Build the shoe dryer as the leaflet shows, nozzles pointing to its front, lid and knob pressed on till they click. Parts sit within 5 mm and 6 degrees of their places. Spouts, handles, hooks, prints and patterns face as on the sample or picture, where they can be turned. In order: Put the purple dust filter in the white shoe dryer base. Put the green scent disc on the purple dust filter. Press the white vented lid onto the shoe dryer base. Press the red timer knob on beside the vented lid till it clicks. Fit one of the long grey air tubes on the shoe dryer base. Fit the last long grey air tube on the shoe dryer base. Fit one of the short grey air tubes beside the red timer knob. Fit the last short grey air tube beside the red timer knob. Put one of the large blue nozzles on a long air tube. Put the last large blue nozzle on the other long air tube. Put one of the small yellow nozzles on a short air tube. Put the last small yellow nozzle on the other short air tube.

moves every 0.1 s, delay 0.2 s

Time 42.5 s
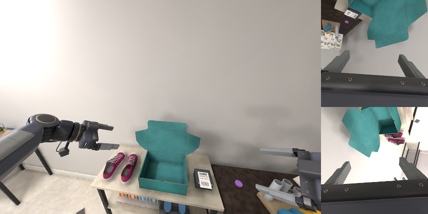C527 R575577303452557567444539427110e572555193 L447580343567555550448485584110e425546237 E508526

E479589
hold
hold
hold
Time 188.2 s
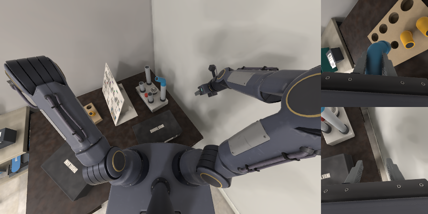C559 R561629349487591540595500530053e560527264 L339656332444580520580559490031e417550301 E500559

L539469530500512500500
L539471530500513500500
L540472531500513500500e525487488
L540474531500513500500e524490490
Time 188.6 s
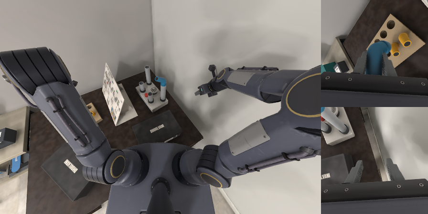C559 R561629349487591540595500530053e560527264 L355643344448580530577559476031e429541296 E500559

L541474532500513500500
L541475532500513500500
L541476531500513500500
L541477531501513500500
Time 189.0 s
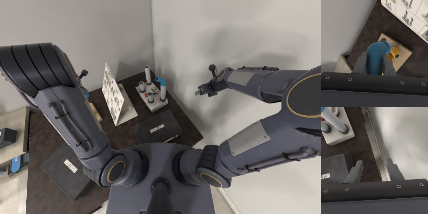C559 R561629349487591540595500530053e560527264 L372632358455580539571558461031e439536290 E500559

L543477532501513500500
L542479532500513500500
L543480533500514500500
L543481533500514500500
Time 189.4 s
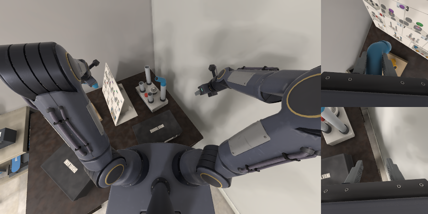C559 R561629349487591540595500530053e560527264 L389622371463580547563559449031e444534287 E500559

L543482532500514500500
L545482532500514499500
L544484532501514499500e506504510
L544485533501514500500
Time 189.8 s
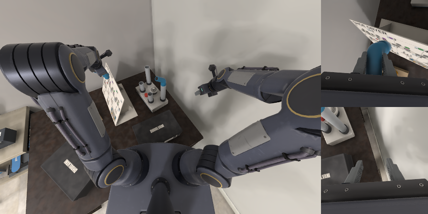C559 R561629349487591540595500530053e560527264 L407615386473581553551558437031e446534287 E500559

L545486533500515500500
L546488533500515500500
L544490532501514500500
L546492532501515500500
